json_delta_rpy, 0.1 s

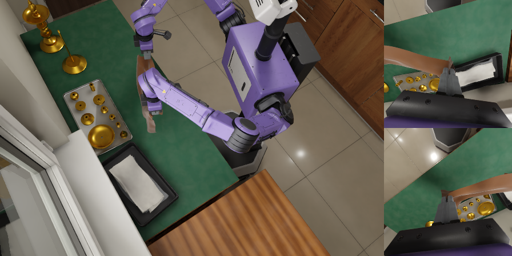R 478 -189 282, 0 1 -100, 14 99 1, 3. L 514 75 282, 0 -1 -100, 13 99 -1, 2. Base. Camera 606 612 1335, -18 -37 -91, -95 30 7

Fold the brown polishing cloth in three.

{"right": {"grip": 0.00}, "left": {"grip": 0.00}, "base": {"forward": 0.0, "left": 0.0, "turn_left": 0.1}}
